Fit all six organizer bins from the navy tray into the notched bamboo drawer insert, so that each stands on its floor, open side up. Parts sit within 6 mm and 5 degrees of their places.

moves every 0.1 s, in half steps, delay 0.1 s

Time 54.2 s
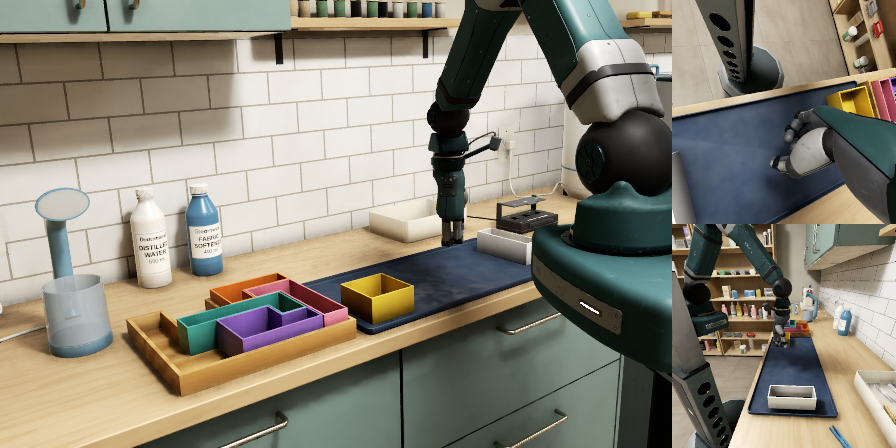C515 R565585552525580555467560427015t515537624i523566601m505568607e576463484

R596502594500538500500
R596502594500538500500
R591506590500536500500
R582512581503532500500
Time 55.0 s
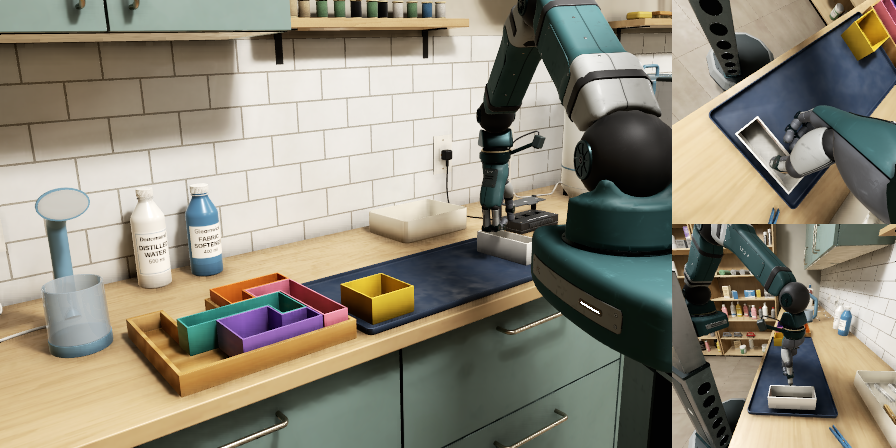C515 R596589581544580541441560446015t515537624i523566601m505568607e590480503

hold
hold
R495516493
R494534487
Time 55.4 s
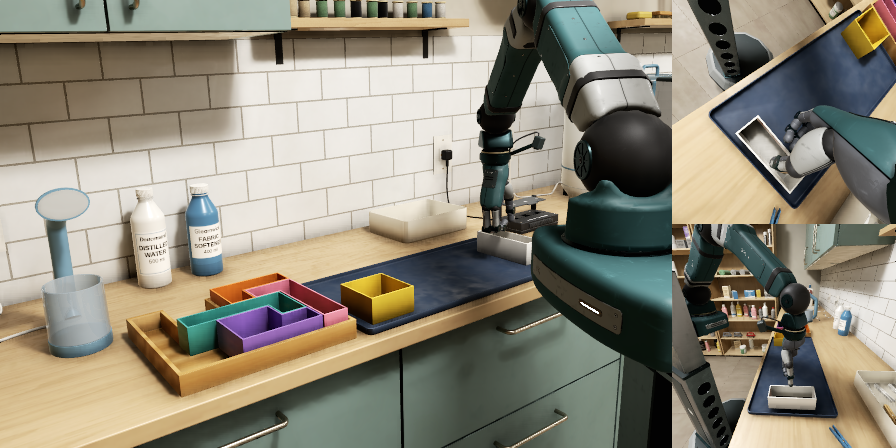C515 R596589581545580540441560446015t515537624i523566601m505568607e590481504

R496544491
R499542498
R501536502
R504526502
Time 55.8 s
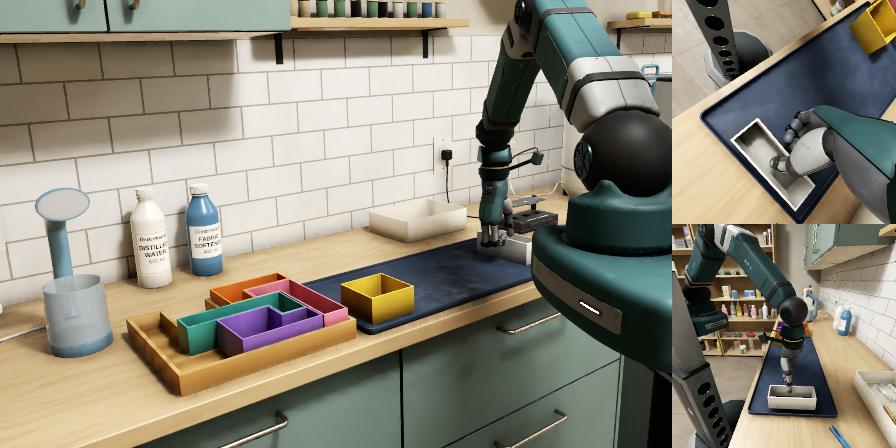C515 R596597579545580540441560446015t515537624i523566601m505568607e589484506

R503514500
hold
hold
Rt501510497
Rt503516494
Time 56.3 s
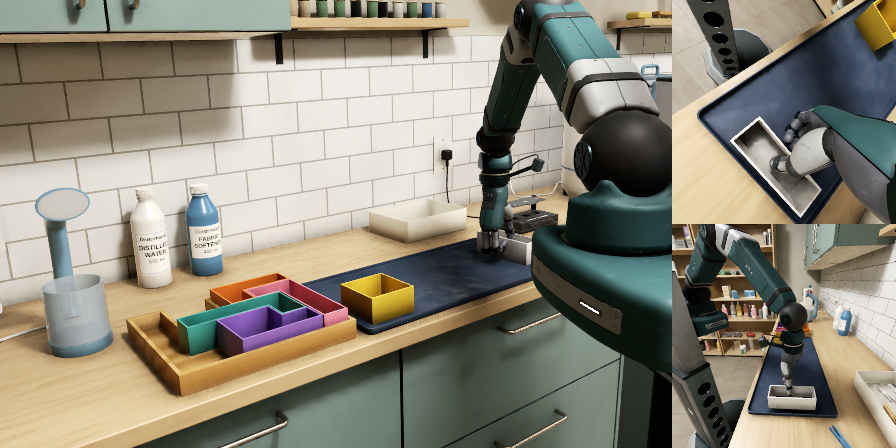C515 R596600580545580540441560446015t515537624i523566601m505568607e589486507

Rt503516494
Rt503515493
Rt503514492
Rt503514491
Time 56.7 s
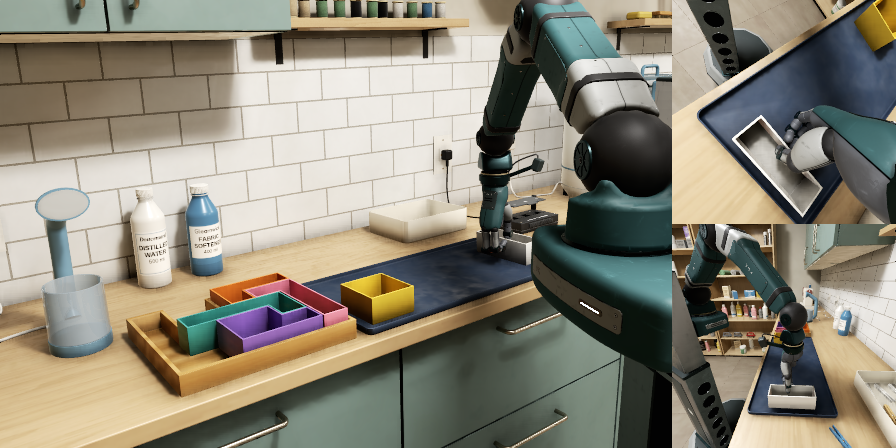C515 R596600580545580540441560446000t518555618i523566601m505568607e589486507

Rt503514491
R500500500t502514490m500499500
hold
hold
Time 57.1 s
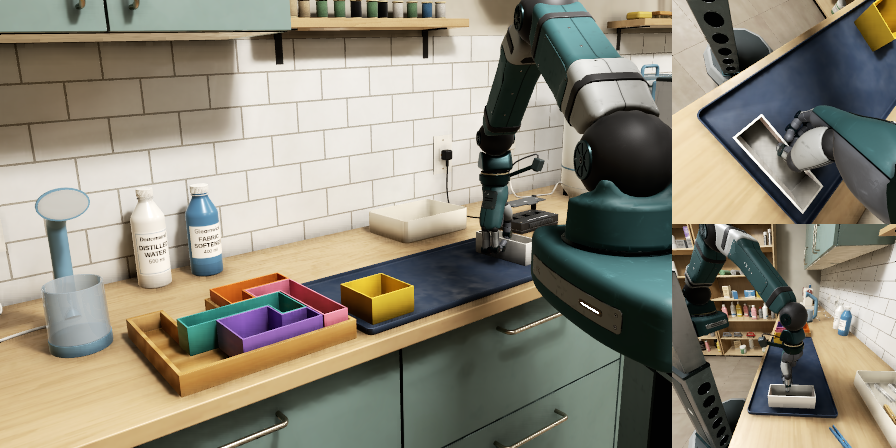C515 R596600580545580540441560446000t519557616i523567600m505569607e590486507

R500490500
R500476500
R500454500
R499436498
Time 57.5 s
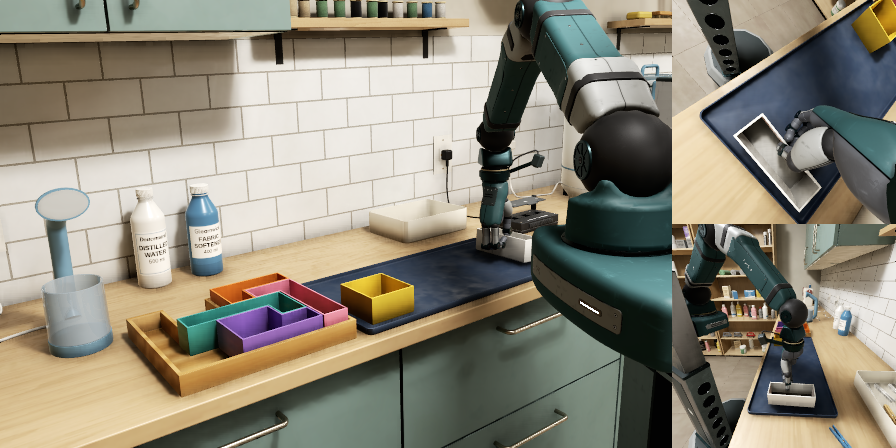C515 R596597580545580540441560446000t519558616i523567600m505569607e590484507

R491424494500504500500
R477424489500510500500
R445444471500528500500
R413466454500544500500
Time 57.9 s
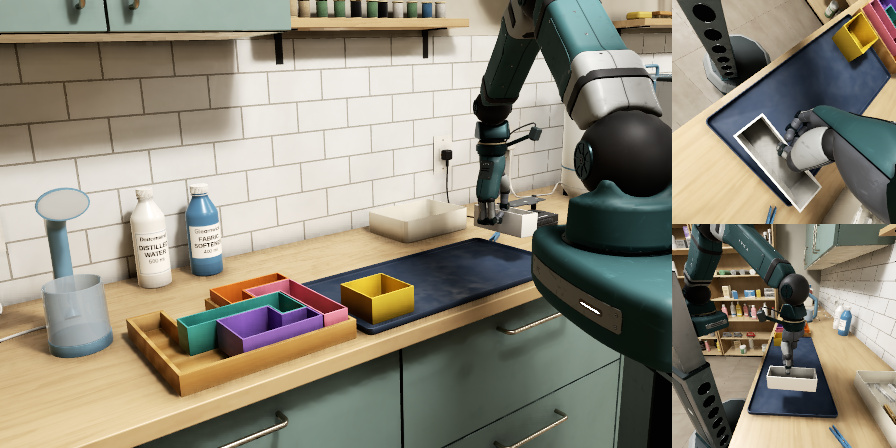C515 R593582578546580538438560449000t519558616i523567600m505569607e589477501

R392486445500554500500
R386496444500558500500
R386500444500558500500
R385500442500558500500
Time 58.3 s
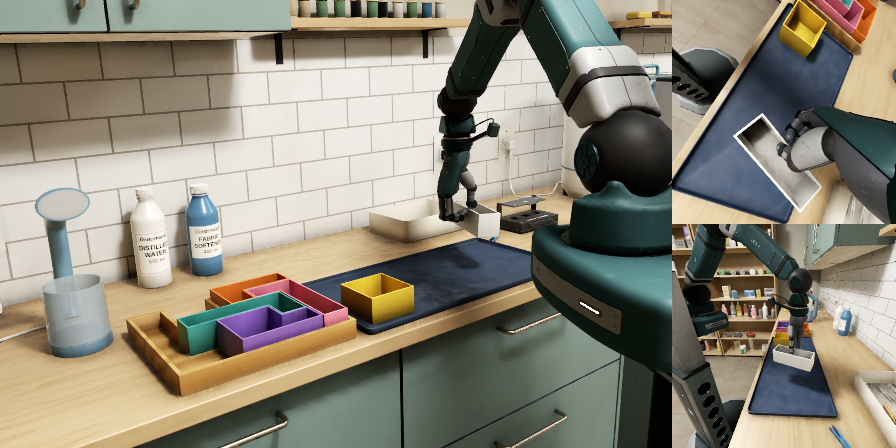C515 R571579566557580518424560476000t519558616i523567600m505569607e580472495

R385500442500558500500
R388502442500558500500
R389502444500560500500
R390502446500560500500
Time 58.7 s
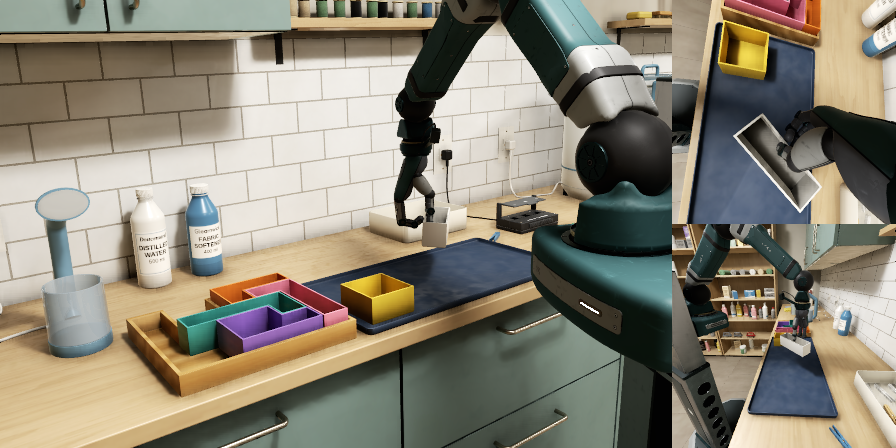C515 R548579553560580493421560509000t519558616i523567600m505569607e570470490

R390500446500558500500
R392500445500558500500
R392500445500558500500
R393500446501558502500
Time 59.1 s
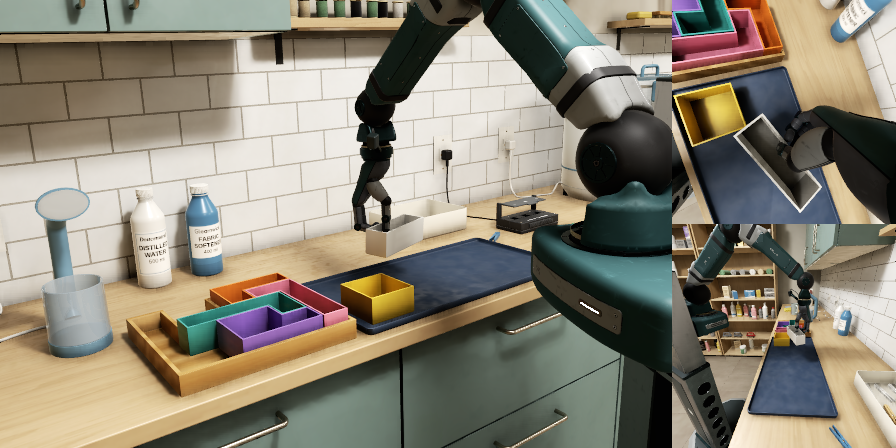C515 R525579541552580469431560540000t519558616i523567600m505569607e561471486

R395500445501560502500
R396500444500560500500
R396500444500558500500
R396500444500558500500
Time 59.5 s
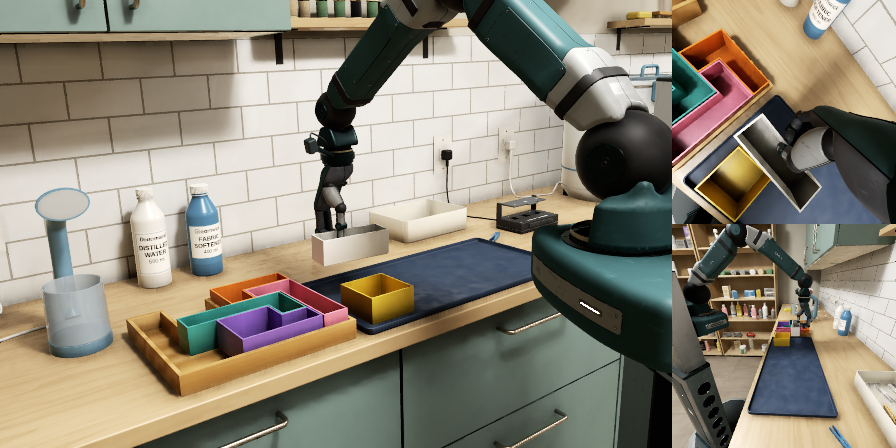C515 R503579528535580451454560565000t519558616i523567600m505569607e552472482

R399500444500560500500
R398500443500560500500
R398500443501558502500
R399500442501558502500
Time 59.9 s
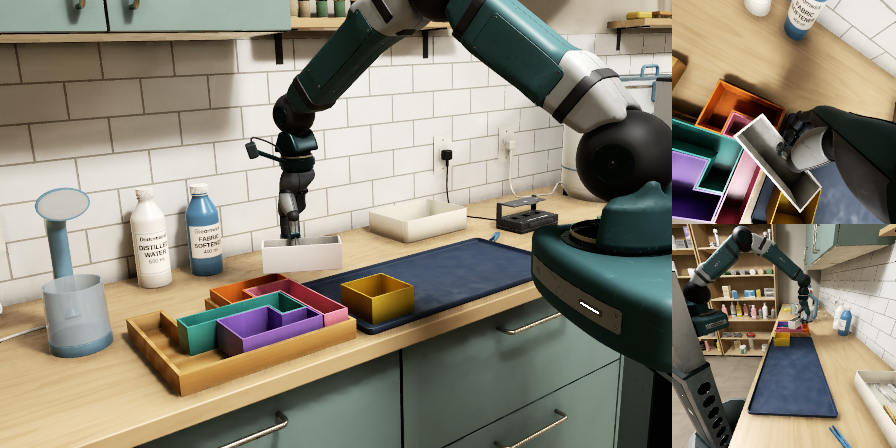C515 R480579516512580441484560578000t519558616i523567600m505569607e543476477

R401500440500560500500
R401498440500560500500
R400500439500558500500
R403500439500558500500
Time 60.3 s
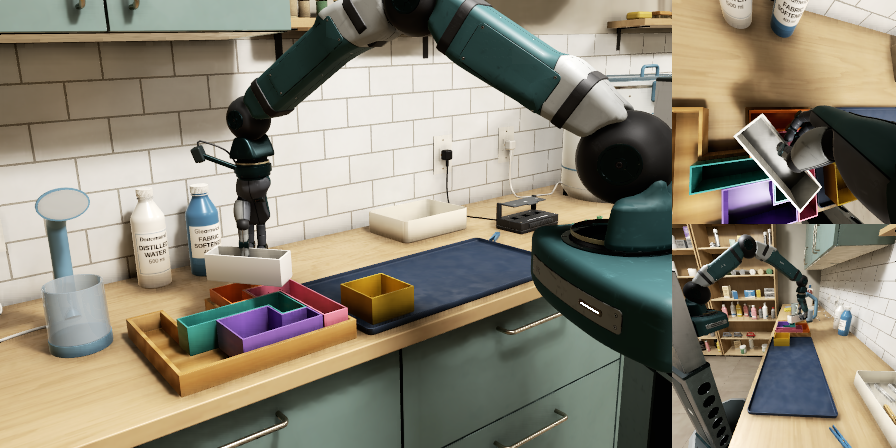C515 R461579505490580441513560579000t519558616i523567600m505569607e534480471

R401500438501560502500
R401500438501558502500
R408508440500554500500
R417516446500550500500
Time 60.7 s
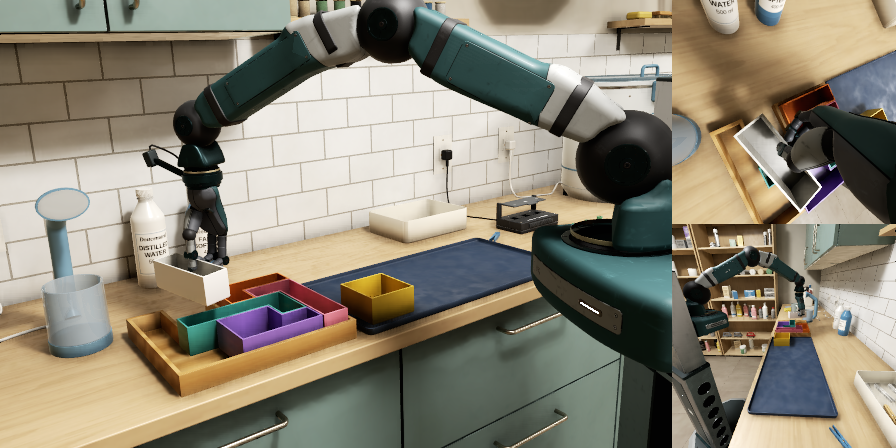C515 R437579491465580451547560565000t519558616i523567600m505569607e524489465

R446522465500534500500
R476520483501516502500
R493512497501506502500
hold
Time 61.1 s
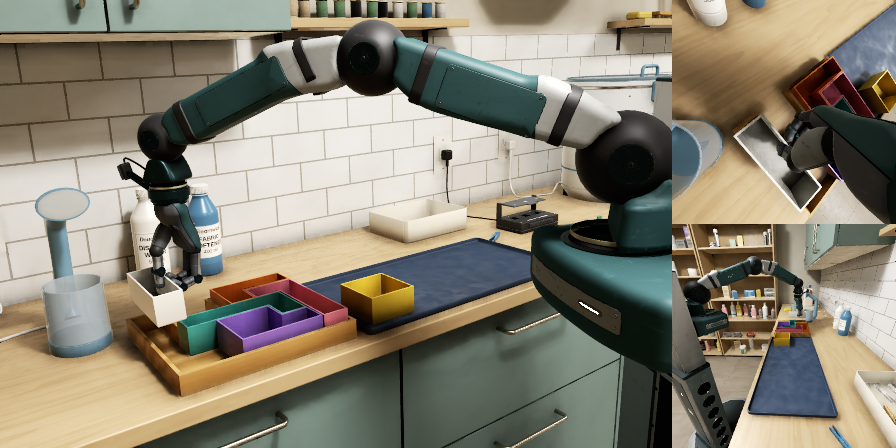C515 R427584485455580460559560554000t519558616i523567600m505569607e517499461

hold
hold
R499504496501498502500
R497510492501496504500
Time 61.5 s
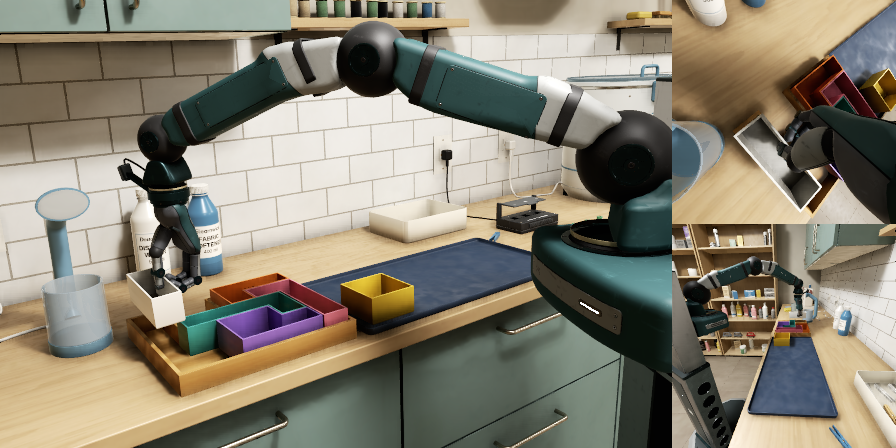C515 R427584485455580460559560554000t519558616i523567600m505569607e517500461

R498518494
R500524497
R504528502500498500500
R506526505
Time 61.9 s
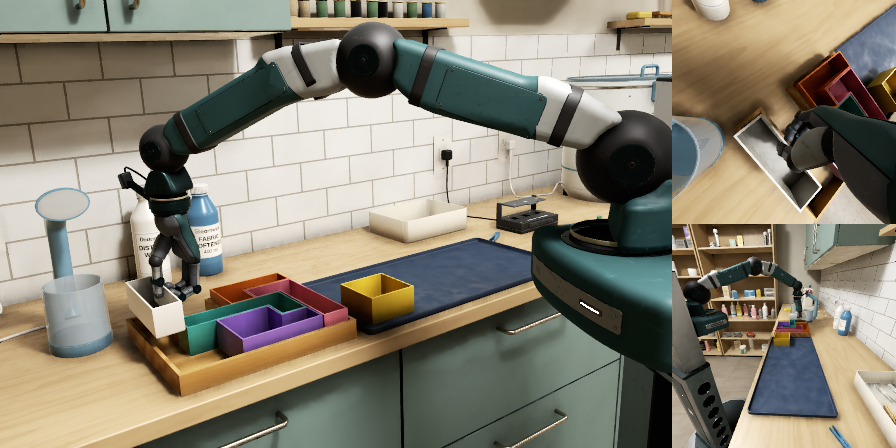C515 R427588484454579459557561555000t519558616i523567600m505569607e517500460

R505528507
R501530502
R498532501
R498530501
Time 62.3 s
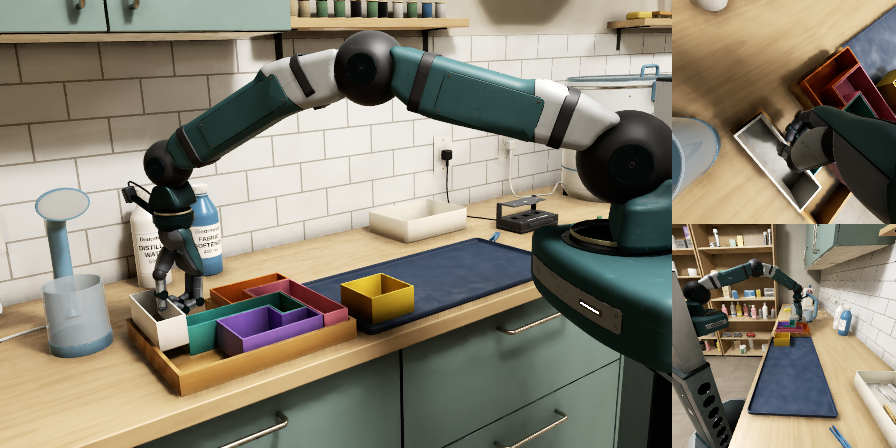C515 R427594485455579459557561555000t519558616i523568600m504569607e516502461

R500528500
R500522500
R500512500
R500504500
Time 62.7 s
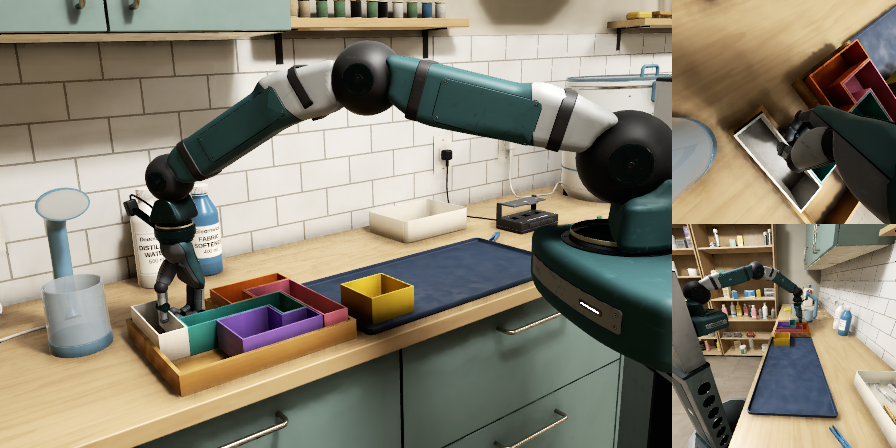C515 R427599485455579459557561555000t519558616i523568600m504569607e515506462

Rt502512491
hold
Rt498489506i500499500m500499500
Rt497484507m500499500
Rt497484507i500501500m500501500
Rt498486504i500501500m500501500
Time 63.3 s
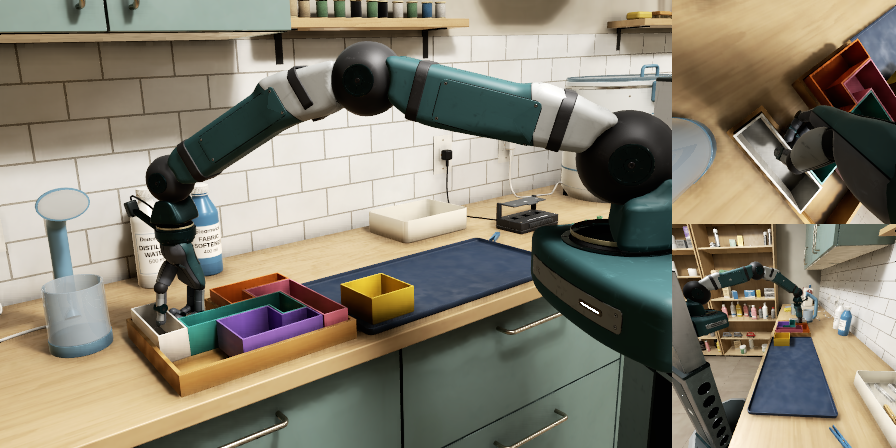C515 R427599485455579459557561555005t517548621i523567600m504568607e515506462

Rt499493502
Rt500498500
Rt500501499
Rt500502499
Rt500502499
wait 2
R500492500t500501500
R501478502
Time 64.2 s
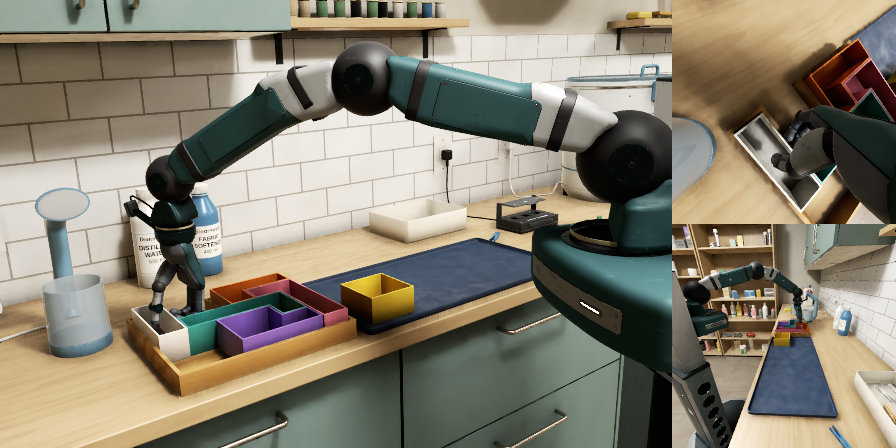C515 R427599485455579459557561555013t516541622i523568600m504569606e515506462

R501454502
R508438504500496500500t500499501
R536438516500480500500t499497501
R571452531502464499500t499496502
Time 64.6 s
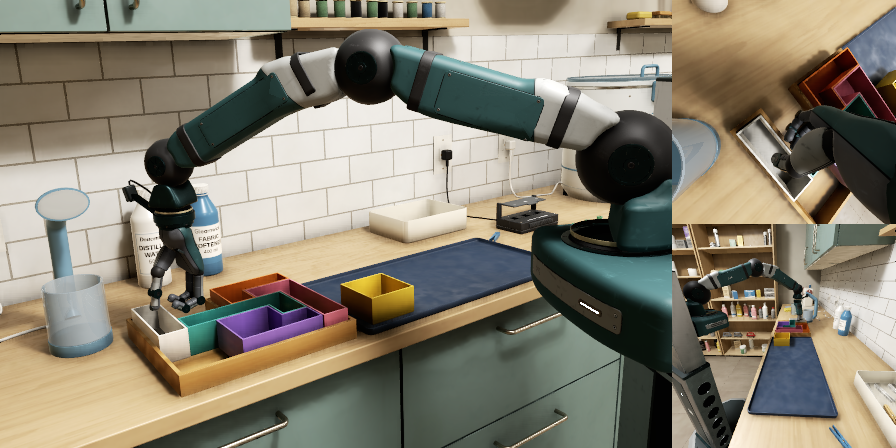C515 R428593485455579459556561556012t516542622i523568600m504569606e517501461

R599470542500448497500
R612488548500440497500
R617498547500436497500t500499500
R617500547500436497500
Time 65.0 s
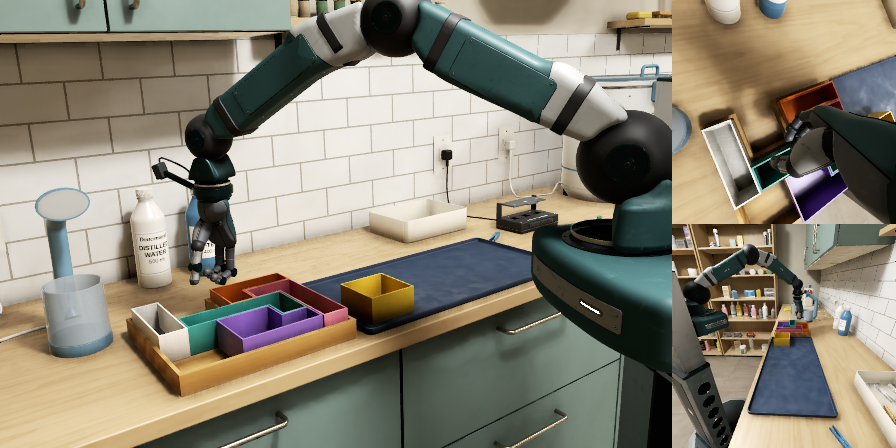C515 R447585493471580447535560572016t515537624i523568600m504569606e527485465

R617498547500436497500
R617500547500436497500
R617500544499436498500
R617500544499436498500
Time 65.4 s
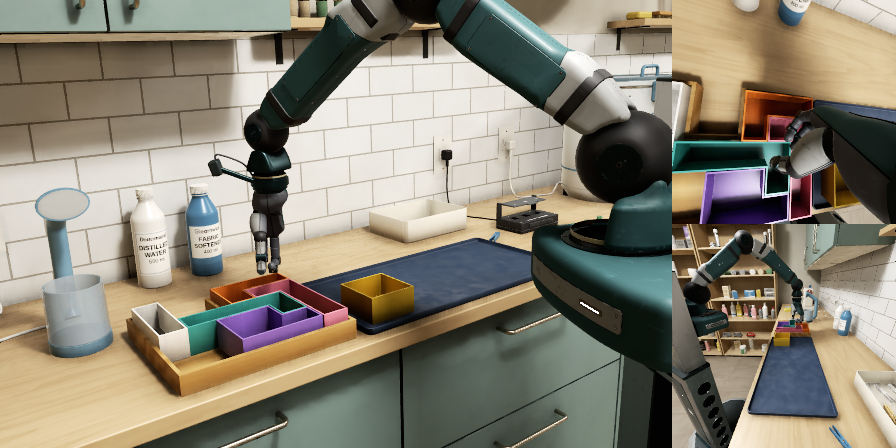C515 R472585502498580440500560580017t515537624i523568600m504569606e538475471

R617498544500434500500
R616500542500434500500
R611506542499438498500
R600512537499446498500
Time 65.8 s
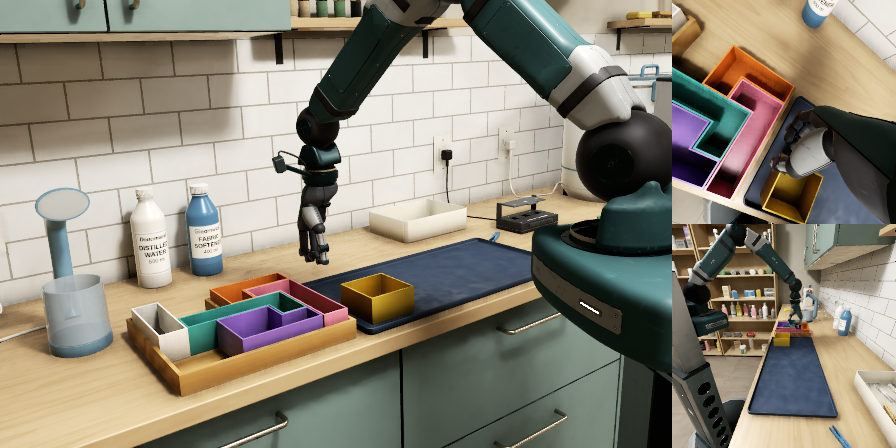C515 R498585511525580446465559572017t515537624i523568600m504569606e549469474

R569518524499462498500
R533518511500480500500
R510512503
hold
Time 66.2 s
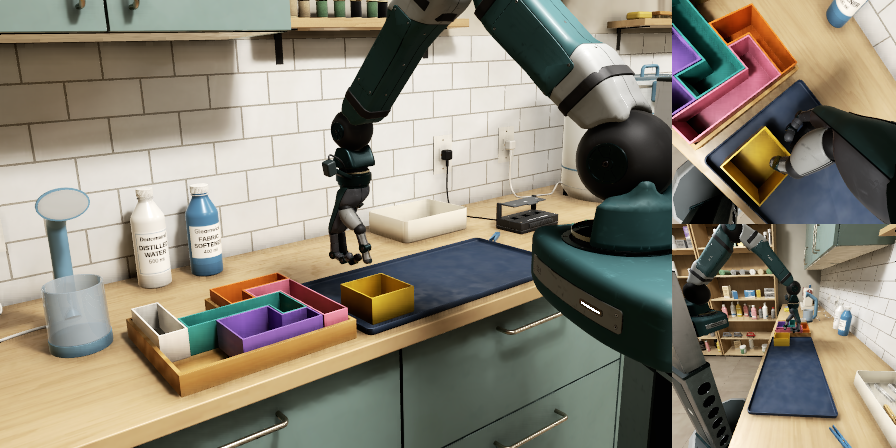C515 R513587517540580455447560560017t515537624i523568600m504569606e554468478

R500502500
hold
R498502501
R498516504
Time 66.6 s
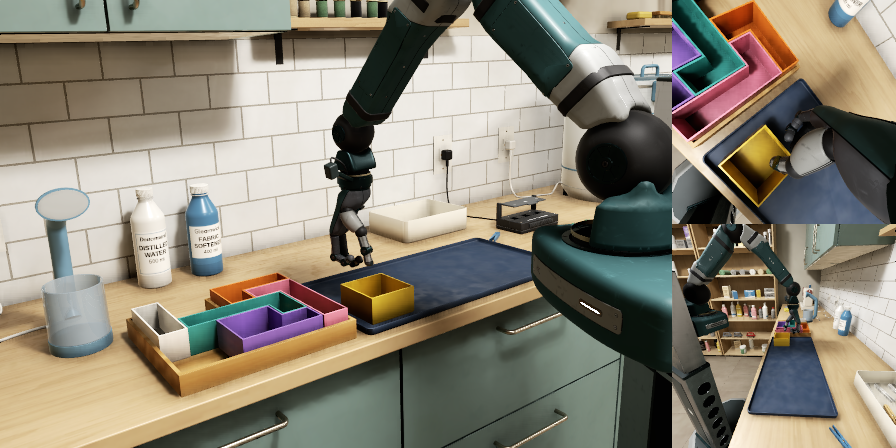C515 R513588517540580456446560559017t515537624i523568600m504569606e554468478

R497532507499500498500
R496544505
R498546501
R503538498
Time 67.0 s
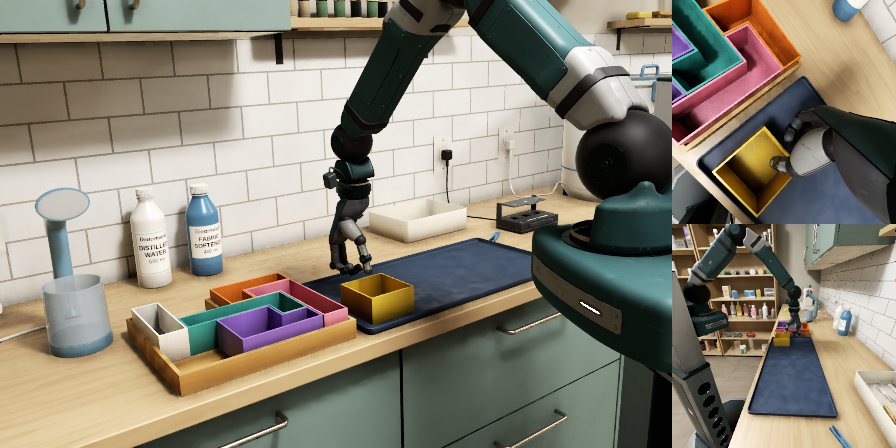C515 R513594518541579455447561559017t515537624i523568600m504569606e551472481

R505526497
hold
R500504497
hold
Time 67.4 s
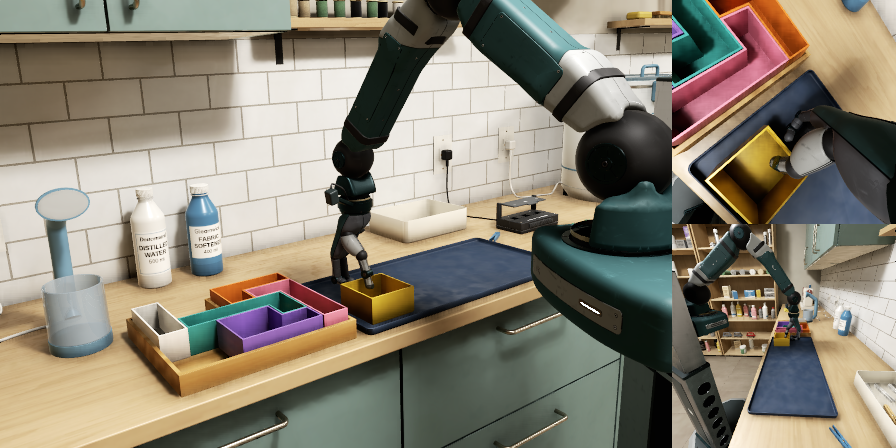C515 R513600518541579455447561559017t515537624i523568600m504569606e550475483

hold
Rt501510498
Rt505524489
Rt505524488
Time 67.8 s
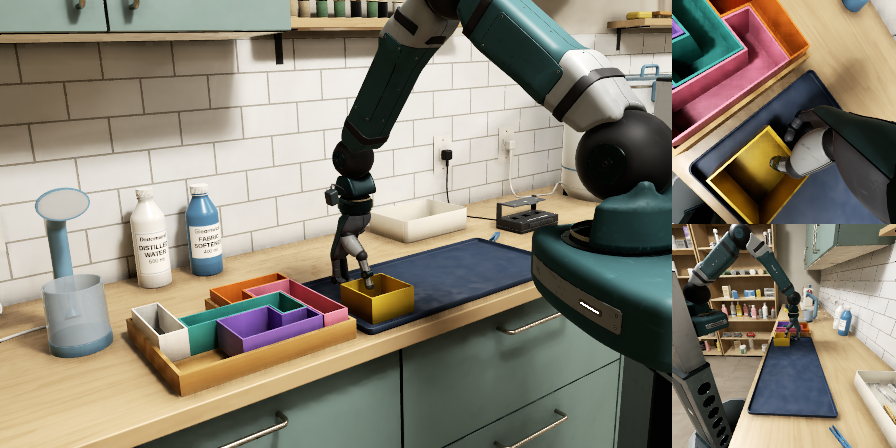C515 R513600518541580455447561559015t516538624i523568600m504569606e550475483

Rt505522487
Rt504519485
Rt504520483i500499500m500499500
hold
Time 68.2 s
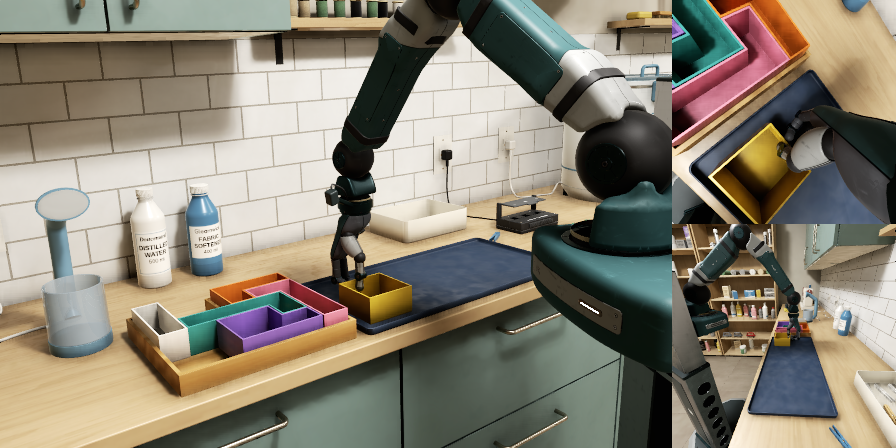C515 R513600518541580455447561559000t520558615i523569600m504570606e550475483

hold
hold
R500490500t503518485
R500478500
